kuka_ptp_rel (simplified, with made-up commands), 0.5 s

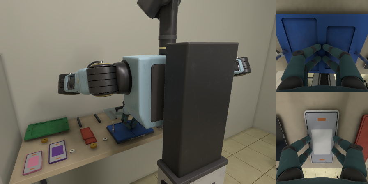R joints 68 92 -91 89 -89 66 -98, 365 -559 821, 0 0 -100, 8 -100 0, 55, tips 19 -36 131, 19 35 131, -19 35 131, -19 -36 131. L joints 79 26 -102 116 -106 82 5, 335 36 834, -1 3 -100, 4 -100 -3, 3, tips 18 9 130, 19 -10 130, -19 -10 130, -19 9 130. Torso joints 683. Base. Camera -413 345 1267, 87 -42 -27, -44 -90 -1

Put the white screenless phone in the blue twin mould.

R: PTP_REL {A1 0.64, A2 2.97, A3 4.74, A4 21.61, A5 -5.95, A6 5.94, A7 20.16}
R: GRIP(39.9)
L: PTP_REL {A1 0.14, A2 0.26, A3 0.14, A4 0.15, A5 0.19, A6 0.08, A7 -0.17}
L: GRIP(20.5)
L: SET_thumb({thumb_x 0.0, thumb_y 26.0, thumb_z 10.6})
L: SET_index({index_x 0.0, index_y -35.5, index_z 16.6})
L: SET_middle({middle_x 0.0, middle_y -35.5, middle_z 16.7})
L: SET_ring({ring_x 0.0, ring_y 36.1, ring_z 17.0})
